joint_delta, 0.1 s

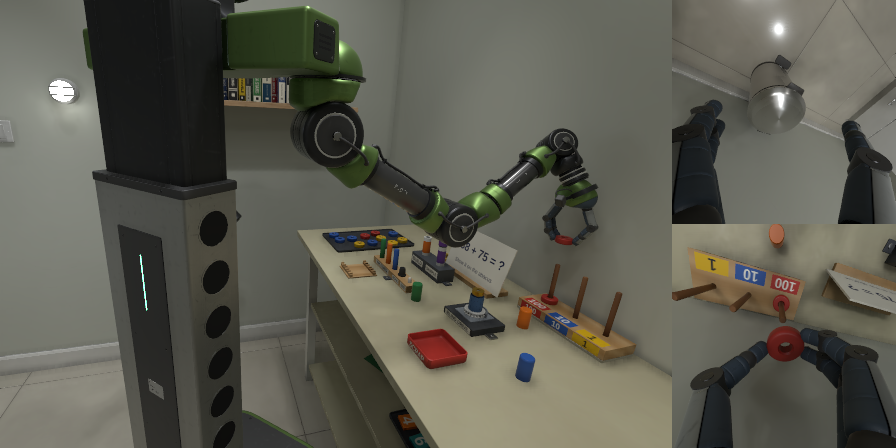R joints 41 53 76 -36 -106 -123, 545 -690 1008, 11 -1 -99, 39 92 3, 33, tips 0 -25 145, 12 26 147, -12 25 147. L joints 32 29 52 -46 -109 -47, 442 584 643, -15 26 -95, -95 23 21, 126, tips 0 75 145, 12 -74 147, -12 -74 147. Torso joints 506. Base. Camera -537 -591 1292, 84 46 -30, 49 -87 5

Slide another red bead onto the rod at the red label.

R501501499500502500485t500510498i500491497m500490498
